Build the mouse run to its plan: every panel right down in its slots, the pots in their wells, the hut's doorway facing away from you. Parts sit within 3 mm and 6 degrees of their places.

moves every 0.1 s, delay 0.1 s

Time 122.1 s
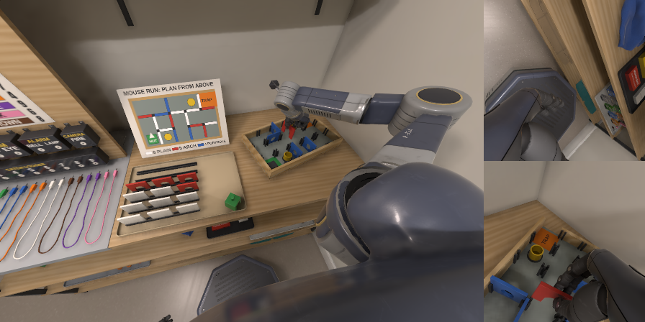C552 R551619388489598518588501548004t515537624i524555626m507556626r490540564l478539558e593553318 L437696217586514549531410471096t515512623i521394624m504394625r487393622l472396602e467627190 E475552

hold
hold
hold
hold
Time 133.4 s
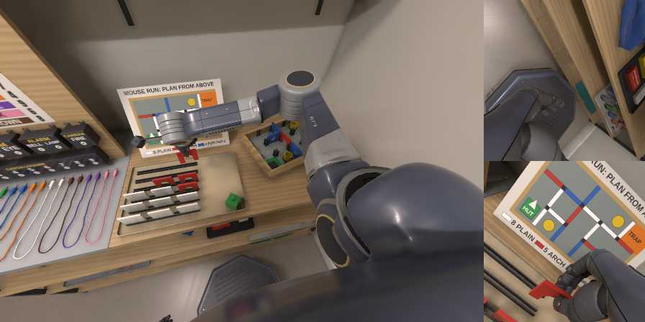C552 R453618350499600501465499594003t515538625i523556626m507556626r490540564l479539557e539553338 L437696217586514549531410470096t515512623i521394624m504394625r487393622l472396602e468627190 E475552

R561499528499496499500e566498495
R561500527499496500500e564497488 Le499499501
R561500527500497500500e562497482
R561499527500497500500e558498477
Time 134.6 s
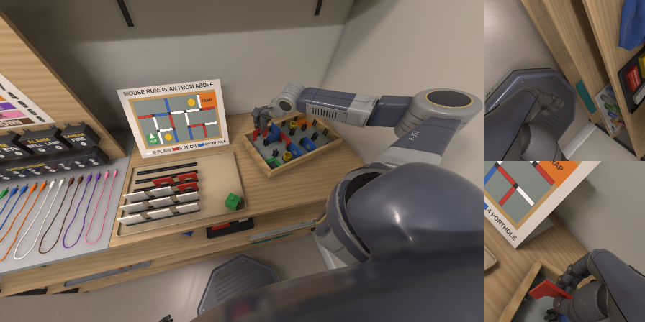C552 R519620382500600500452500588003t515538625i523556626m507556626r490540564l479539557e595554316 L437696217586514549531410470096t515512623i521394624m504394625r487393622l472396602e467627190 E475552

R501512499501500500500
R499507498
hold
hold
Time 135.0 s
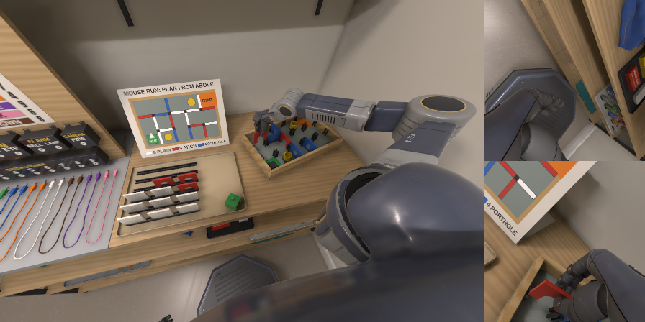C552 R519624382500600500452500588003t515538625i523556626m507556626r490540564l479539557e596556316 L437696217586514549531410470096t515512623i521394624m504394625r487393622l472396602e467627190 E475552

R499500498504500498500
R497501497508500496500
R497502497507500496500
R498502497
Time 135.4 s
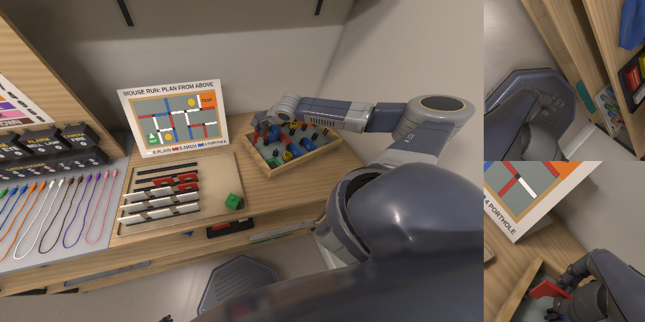C552 R518625382504600508452495588003t515538625i523556626m507556626r490540564l479539557e595556316 L437696217586514549531410471096t515512623i521394624m504394625r487393622l472396602e467627190 E475552

R499503498
R500504499
R499502498
R498500498
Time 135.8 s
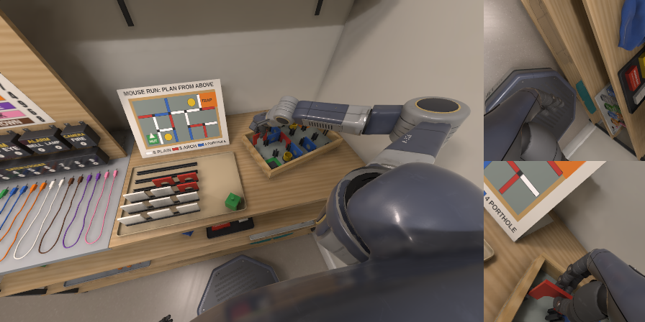C552 R518626382505600509452494588003t515538625i523556626m507556626r490540564l479539557e595557317 L437696217586514549531410471096t515512623i521394624m504394625r487393622l472396602e467627190 E475552

R499500499499500502500
R502500500498500504500e503499497
R503502500498500504500
R502504499
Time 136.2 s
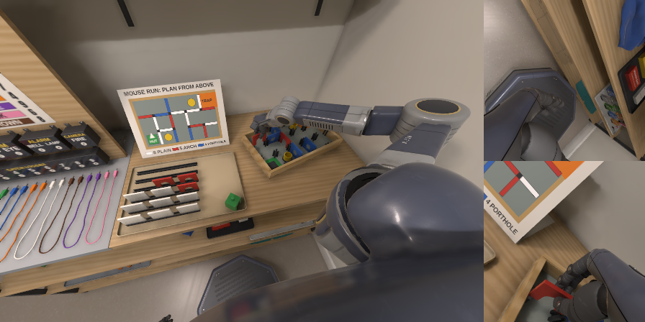C552 R518628382500600506452495588003t515538625i523556626m507556626r490540564l479539557e596558316 L437697217586514549531410470096t515512623i521394624m504394625r487393622l472396602e467628190 E475552

R502507499499500502500
R502508500499500503500
R502510500
R501511499
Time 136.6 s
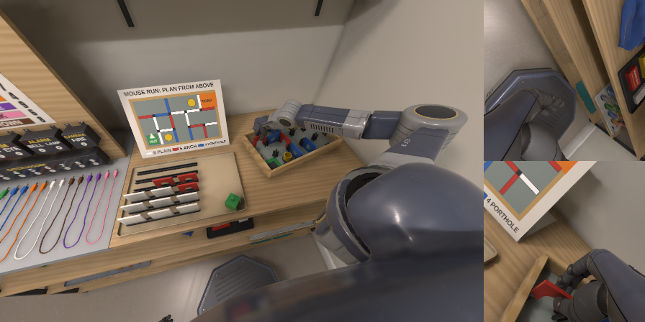C552 R519632382497600505452494588003t515538625i523556626m507556626r490540564l479539557e597561315 L437697217586514549531410470096t515512623i521394624m504394625r487393622l472396602e467628190 E475552

R500511499
R500509499500500500500
R500507499
R500505499
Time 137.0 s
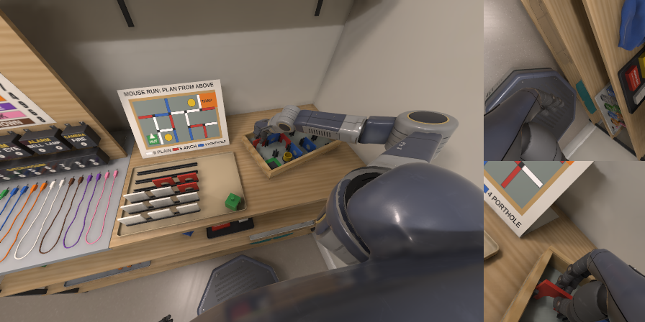C552 R519636382497600505452495588003t515538625i523556626m507556626r490540564l479539557e596565315 L437697217586514549531410471096t515512623i521394624m504394625r487393622l472396602e467628190 E475552

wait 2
Rt500502499
Rt500501500i500499500
Rt500499500i500501500m500501500
Rt500498500i500502500m500503500
Rt500497500i500504500m500504500
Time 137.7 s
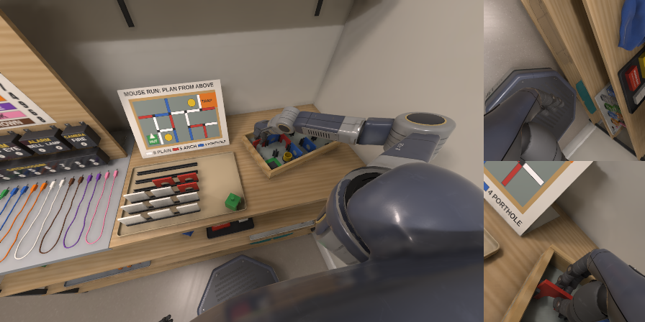C552 R519637382497600505452494588005t515537625i524556626m507557626r490540564l479539557e596565315 L437697217586514549531410470096t515512623i521394624m504394625r487393622l472396602e467628190 E475552

Rt500496500i500505500m500505500
Rt500496500i500505500m500504500r500500501l500500501
Rt500497500r500500502l500500502
Ri500501499
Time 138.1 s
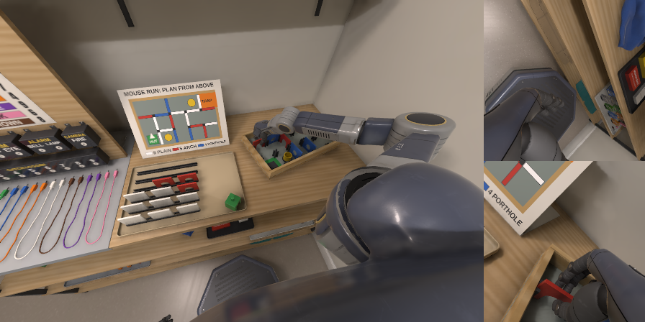C552 R519637382497600505452494588015t515532625i523562626m507562625r490540564l479539558e596565315 L437697217586514549531410470096t515512623i521394624m504394625r487393622l472396602e467628190 E475552

hold
R500498499
R500490499e501491500
R500482498e501485500
R498477497
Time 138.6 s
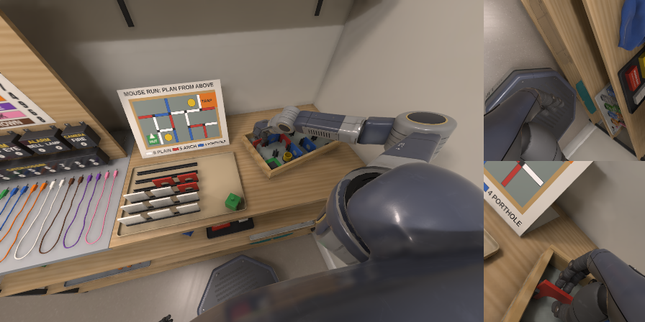C552 R519634382497600505452494588016t515532625i523562625m507563625r490540565l479539559e596561315 L437697217586514549531410471096t515512623i521394624m504394625r487393622l472396602e467627190 E475552

R495477496
R483486491499502500500
R469495484499503500500e485500515
R455499476500503500500e476504522
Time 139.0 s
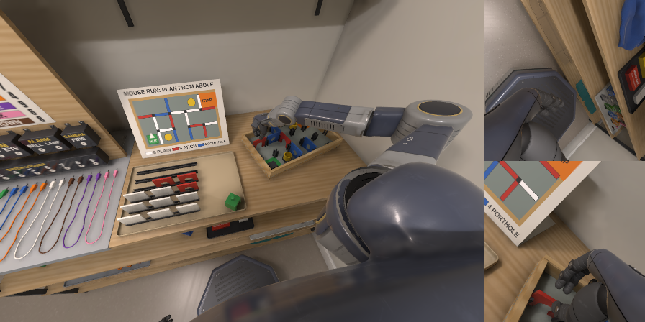C552 R514627380497600504454495589016t515531625i523562625m507563625r490540565l479539559e593559318 L437697217586514549531410470096t515512623i521394624m504394625r487393622l472396602e467627190 E475552

R445500471500504500500e467506528
R440500468499504500500e459509530
R440499468499504499500e452510530
R441499468499505499500e444508528
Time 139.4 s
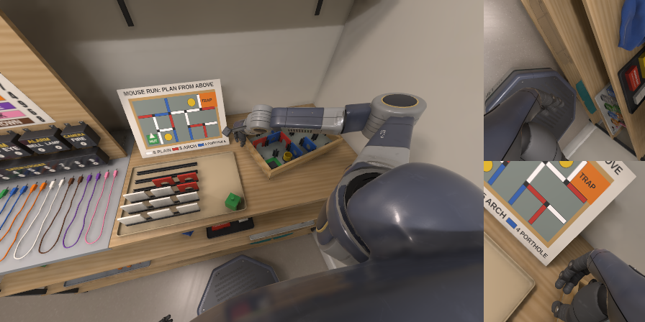C552 R490627367498600503459496591016t515531625i523562625m507563625r490540565l479539559e576562330 L437697217586514549531410470096t515512623i521394624m504394625r487393622l472396602e467627190 E475552

R441499468499505500500e438505524
R441499469499504500500e435505518 Le500500500
R441499468499504499500e433505512
R441500468500505499500e430506505
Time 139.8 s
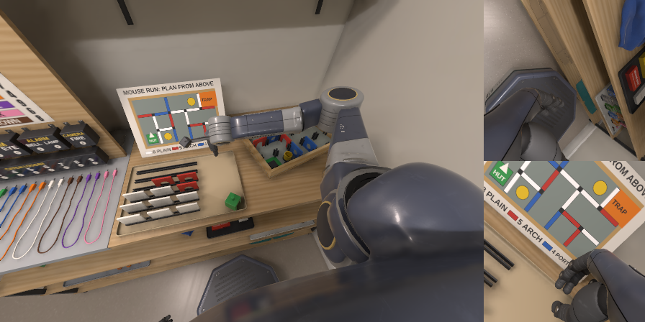C552 R464626353499600502466498594016t515531625i523562625m507563625r490540565l479539559e548564338 L437696217586514549531410471096t515512623i521394624m504394625r487393622l472396602e467627190 E475552

R441501468500505500500e431505498
R441499468499504500500e433503491
R443500469499504500500e434504484
R447504471500504500500e440506479
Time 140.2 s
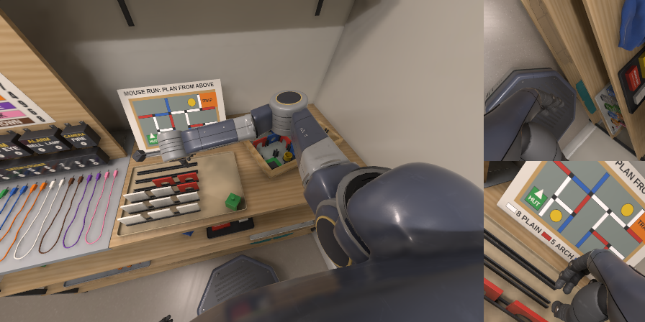C552 R439627339500600501472499596016t515531625i523562625m507563625r490540565l479539559e518566334 L437697217586514549531410470096t515512623i521394624m504394625r487393622l472396602e467627190 E475552

R455508475500503500500e449507477
R470511483e466506482
R485511491500501501500e485507490
R496506497
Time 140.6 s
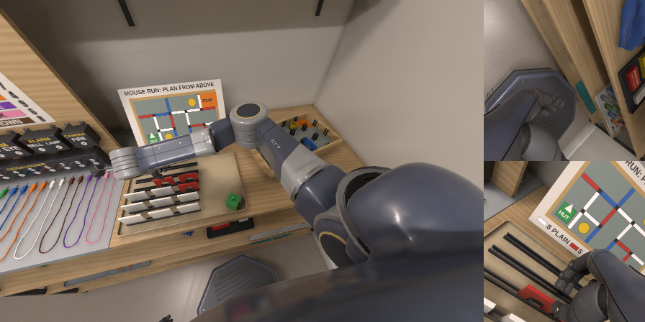C552 R422631330501600500476500597016t515531625i523562625m507563625r490540565l479539559e503569326 L437697217586514549531410470096t515512623i521394624m504394625r487393622l472396602e468627190 E475552

hold
hold
R501500499
R501501499t500505500i500497500m500495500
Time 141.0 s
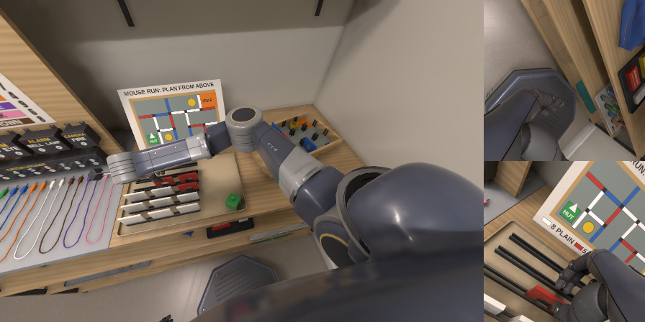C552 R421632329500600500477500597016t515531625i523562625m507563625r490540565l479539559e502570326 L437697217586514549531410470096t515512623i521394624m504394625r487393622l472396602e467627190 E475552

R501509499t500506500i500496500
R502517500t500506500i500496500m500494500
R502517500t500505500i500496500m500494500
R501511500t500505500i500496500m500494500
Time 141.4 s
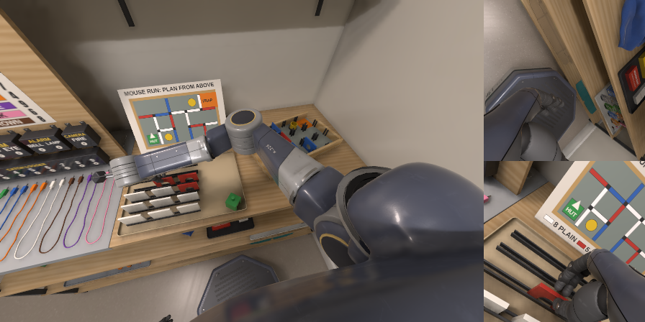C552 R421637329500600500477500597005t515537625i524558625m507557626r490540565l479539559e502573325 L437697217586514549531410470096t515512623i521394624m504394625r487393622l472396602e467627190 E475552

R501505499t500500499i500495500m499499499
Ri500495500
Rt501506499i500500499m499496499
R501499500r500500499l500500499
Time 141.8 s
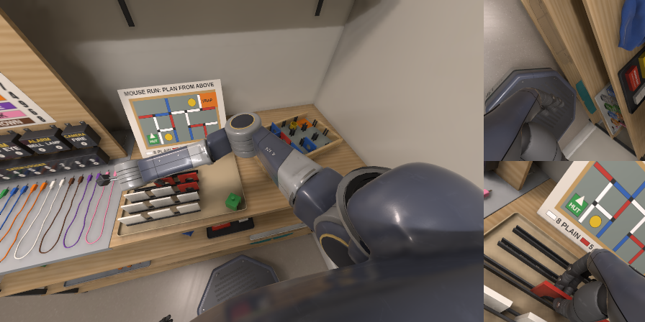C552 R421639329500600500477500597004t515536625i524554626m506555625r490540565l479539559e502574325 L437697217586514549531410470096t515512623i521394624m504394625r487393622l472396602e467627190 E475552

R501492500
R501482500r500500498e499489502
R501466499e501481504
R503456500500500500500e503477505
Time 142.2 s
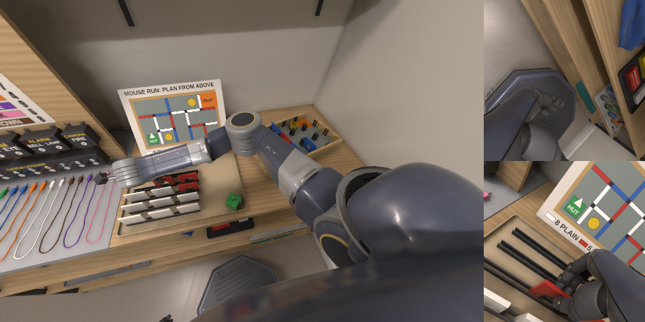C552 R421634329500600500477500597003t515538626i524557625m506555627r490540564l478539558e502569326 L437697217586514549531410470096t515512623i521394624m504394625r487393622l472396602e468627190 E475552

R509460502
R518471506500499500500
R533485513500498500500
R547495518500498500500e548496521
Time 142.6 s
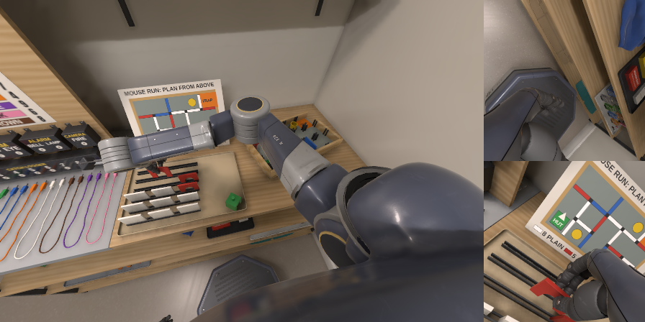C552 R426619331500600501476499597003t515538626i524557625m506555627r490540563l478539558e511564331 L437697217586514549531410470096t515512623i521394624m504394625r487393622l472396602e468627190 E475552

R556499521500498500500e557495520
R560499521499497500500e562498515
R561499521499497499500e567498510
R560499522500497499500e566499503
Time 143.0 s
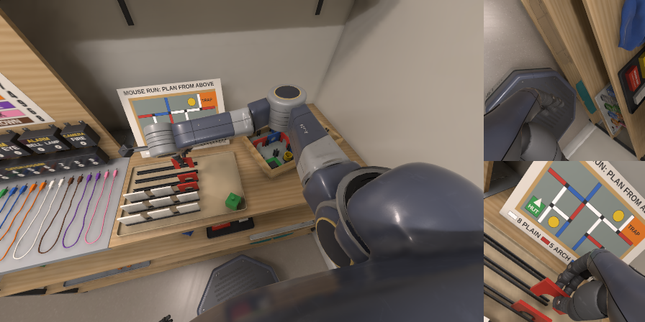C552 R450618341500600500472500596003t515538626i524557625m506555627r490540563l478539558e537562338 L437697217586514549531410470096t515512623i521394624m504394625r487393622l472396602e467627190 E475552

R560500522500497499500e566500496
R560500522500497500500t499505498m500496498l501500499e568497489 Le498498501
R560500522500497500500e567496483
R560499522e564498476
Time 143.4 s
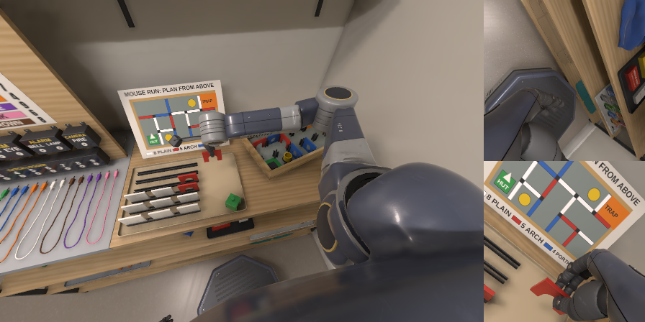C552 R476619351500600500467500595003t515538625i524557625m506554627r490540563l479539558e567562334 L437697217586514549531410470096t515512623i521394624m504394625r487393622l472396602e467628190 E475552

R560499522500498500500e561498470
R559499522500497500500e557497465
R560500522500497499500e551498462
R560499522500497500500e543498461
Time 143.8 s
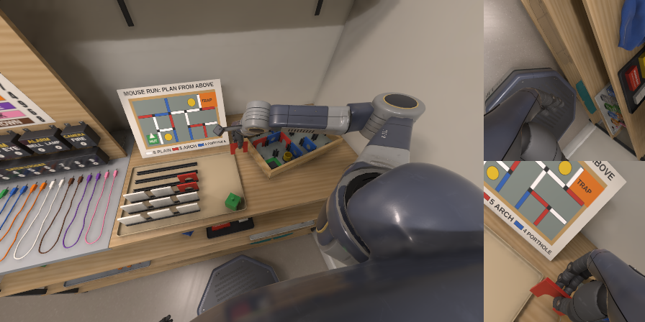C552 R502618362500600500464500593003t515538625i524557625m506554626r491540563l479539557e592560320 L437697217586514549531410470096t515512623i521394624m504394625r487393622l472396602e467627190 E475552

R560499522500497500500e537498461
R560499522500498500500e530498464
R559499522500498500500e524499467
R559500522500497500500e518502471
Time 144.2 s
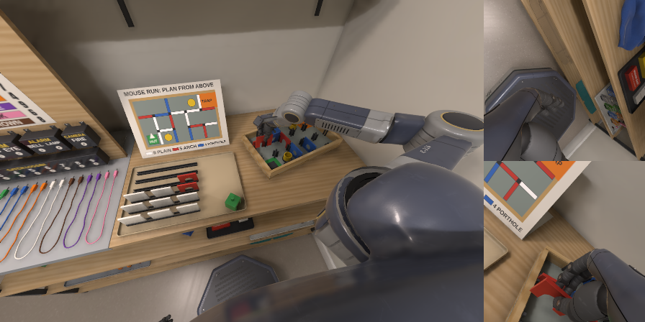C552 R528619372500600500460500592003t515538625i524557625m506554626r491540563l479539557e606560304 L437697217586514549531410470096t515512623i521394624m504394625r487393622l472396602e466628190 E475552

R559499522500497499500e514505476
R559499522501497499500e510509480
R559499522501497500500e506510487
R559499521500497500500e503512492
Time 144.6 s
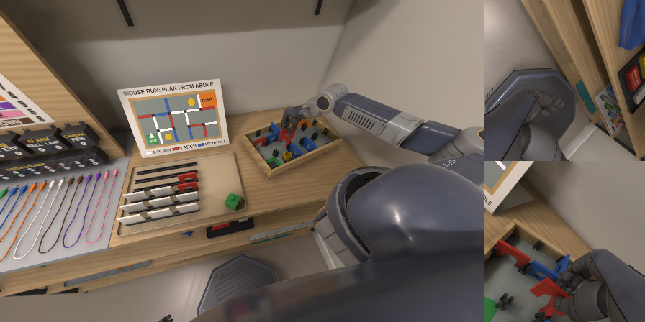C552 R554618383500600500456500590003t515538625i524557625m506554626r491540563l479539557e610563295 L437697217586514549531410471096t515512623i521394624m504394625r487393622l472396602e467628190 E475552

R555500520500497499500e500513498
R550501518501497499500e498511502
R536501513e497509505
R522500508500499499500e497505505
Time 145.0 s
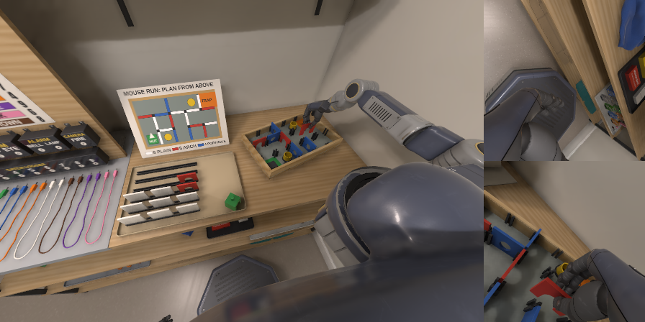C552 R577619392500600500453499588003t515538625i524557625m506554626r491540563l479539557e610568295 L437697217586514549531410470096t515512623i521394624m504394625r487393622l472396602e466627190 E475552

R509500503500499499500e498502504
Re500499500
hold
R500498498
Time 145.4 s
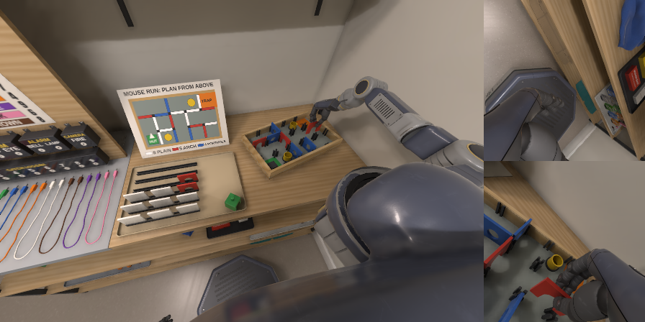C552 R581619394500600500452500588003t515538625i524557625m506554626r491540563l479539557e609568296 L437697217586514549531410470096t515512623i521394624m504394625r487393622l472396602e467628190 E475552

R500499498500499500500
R500500499501493500500
R500501499502488500500
R499501499502491501500
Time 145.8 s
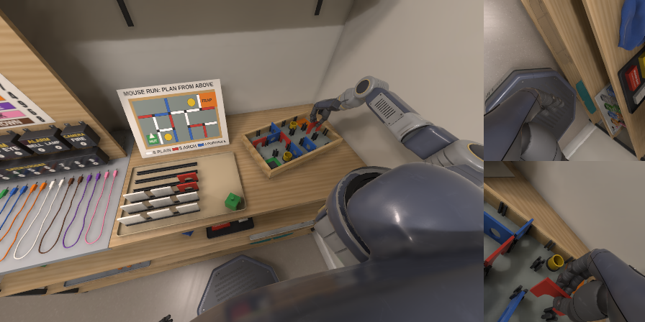C552 R581619394500600501446499584003t515538625i524557625m506554626r491540563l479539557e609570297 L437696217586514549531410470096t515512623i521394624m504394625r487393622l472396602e467627190 E475552

R499502499500497501500
R500504499
R500506499499500501500
R500508499498500503500
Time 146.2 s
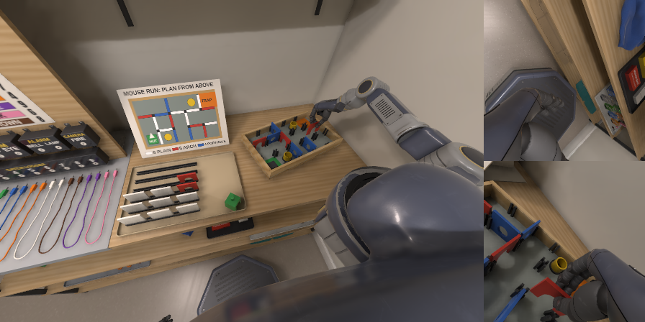C552 R582621394499600501442498581003t515538625i524557625m506554626r491540563l479539557e608572297 L437696217586514549531410470096t515512623i521394624m504394625r487393622l472396602e467627190 E475552

R500508499498500505500
R500505499
hold
hold
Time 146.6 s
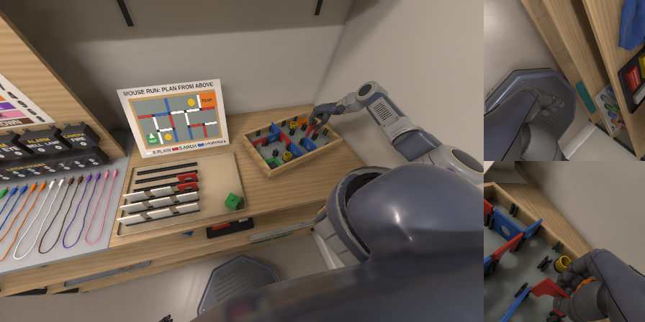C552 R581624394494600499442497581003t515538625i524557625m506554626r491540563l479539557e607575298 L437696217586514549531410471096t515512623i521394624m504394625r487393622l472396602e467627190 E475552

R500500499499500501500
R501502499499500502500
R500504499499500502500
R500503499
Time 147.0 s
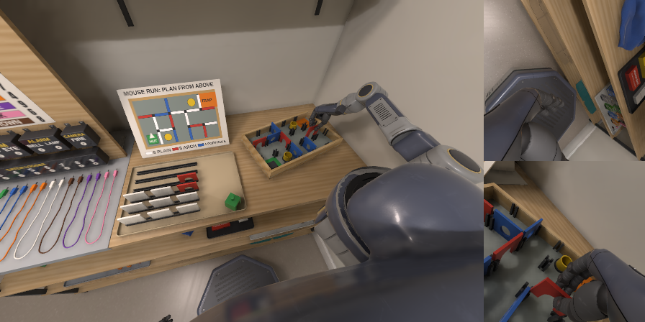C552 R582626394492600497442497581003t515538625i524557625m506554626r491540563l479539557e606576299 L437696217586514549531410470096t515512623i521394624m504394625r487393622l472396602e467627190 E475552

R500501500
R501500500501500499500e501496499
R499500499502500498500
R498500497502500497500
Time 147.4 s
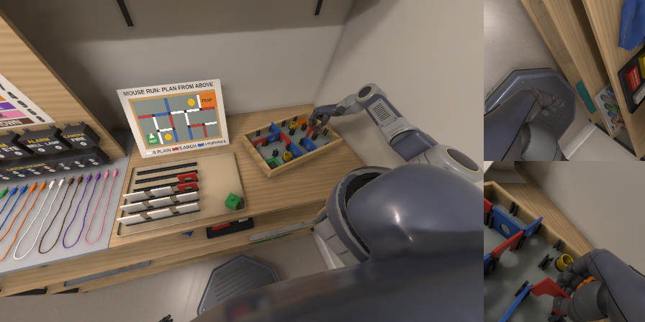C552 R582626394493600499442497581003t515538625i524557625m506554626r491540563l479539557e607575299 L437696217586514549531410471096t515512623i521394624m504394625r487393622l472396602e467627190 E475552

R498502497502500496500
R498504498
R498506498501500498500
R498508498501500497500
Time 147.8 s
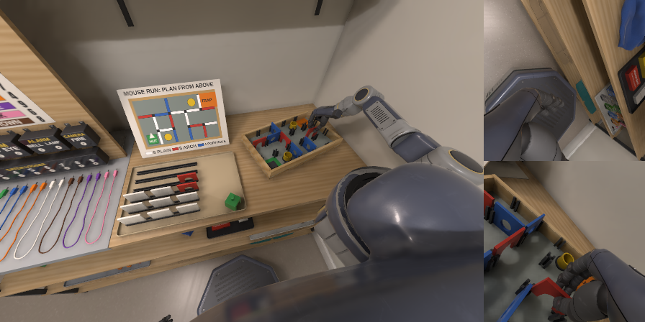C552 R581629394497600501441498581003t515538625i524557625m506554626r491540563l479539557e607576298 L437696217586514549531410470096t515512623i521394624m504394625r487393622l472396602e467627190 E475552

R498510498
R498510498501500499500
R499510498
R499510499
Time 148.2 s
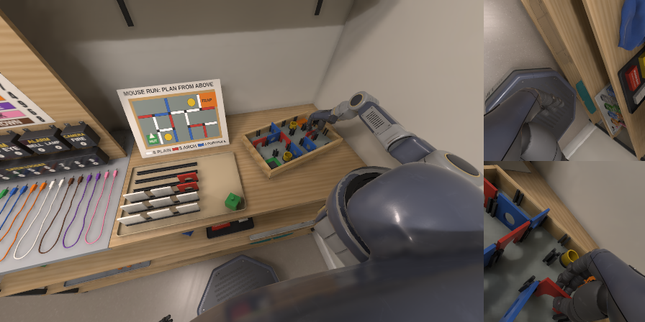C552 R581633394499600502441498581003t515538625i524557625m506554626r491540563l479539557e607578297 L437696217586514549531410470096t515512623i521394624m504394625r487393622l472396602e467627190 E475552

R499507499
R500504499
R500502499
hold
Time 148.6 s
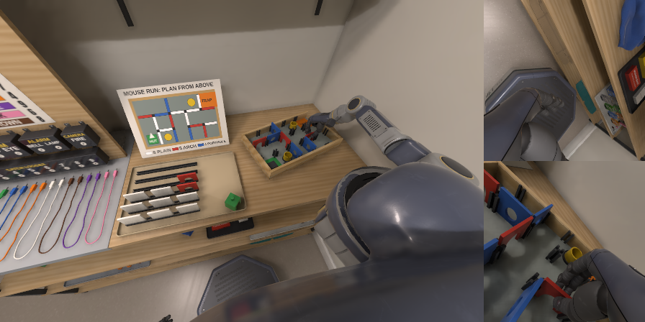C552 R581636394499600502441498581003t515538625i524557625m506554626r491540563l479539557e607580297 L437696217586514549531410470096t515512623i521394624m504394625r487393622l472396602e467627190 E475552

hold
Rt500503499i500499500m500498499
Rt500499500i500499500m500499500
Rt500498500i500502500m500502500
Rt500497500i500503500m500503500
Rt500497500i500505500m500504500
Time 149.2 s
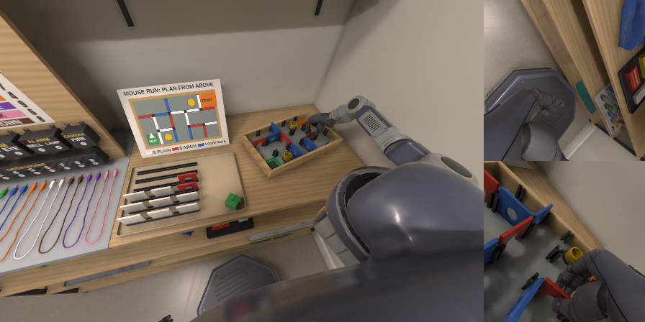C552 R581636394499600502441498581006t515536625i524558625m506555626r491540563l479539557e606580297 L437696217586514549531410470096t515512623i521394624m504394625r487393622l472396602e467627190 E475552

Rt500494500i500506500m500508500r500500501l500500501
Rt500496499i500503500m500506499r500500502
Ri499500500m500503499l500500502
Ri500499500
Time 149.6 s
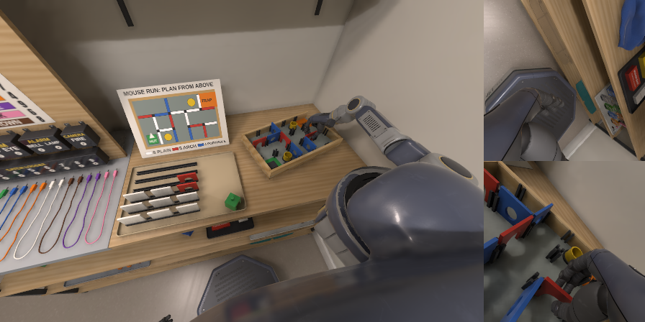C552 R581636394499600502441498581017t515531625i524563625m506563626r491540565l479539558e606580297 L437696217586514549531410470096t515512623i521394624m504394625r487393622l472396602e467627190 E475552

Ri500499500
R499494498r500500501
R499486498
R499480499e503488499
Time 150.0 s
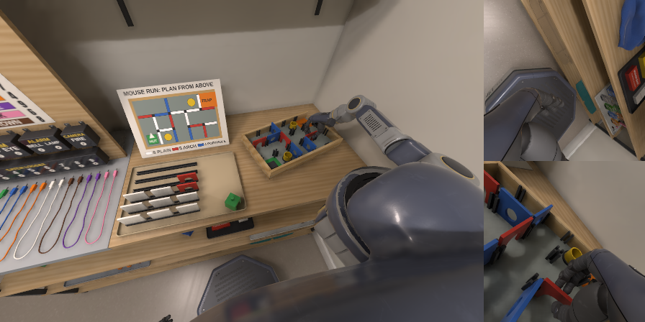C552 R581634393499600502441498581017t515531624i524562625m506563625r491540566l479539560e607578297 L437696217586514549531410471096t515512623i521394624m504394625r487393622l472396602e467627190 E475552

R498476498e504485499
R490480495500501500500t500501500
R477490490500502500500
R463497484500503500500
